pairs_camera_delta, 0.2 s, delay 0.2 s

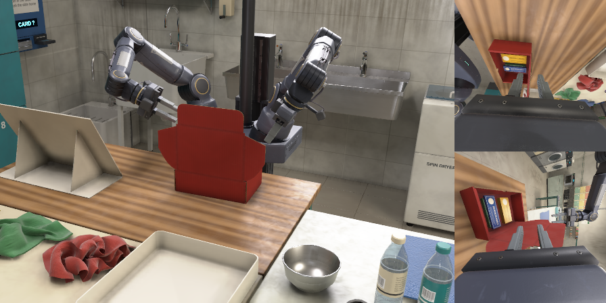R -175 -125 1672, 88 47 0, 41 -78 -48, 29. L 133 -45 1518, -47 75 47, -35 34 -87, 30. Base. Camera 751, 2 -93 -36

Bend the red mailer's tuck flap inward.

R: position x=-7 y=-5 z=-17 rotation rx=+22.8 ry=+12.3 rz=-9.2 | L: position x=+0 y=+0 z=+0 | base forward=+0 left=+0 turn_left=+0.0
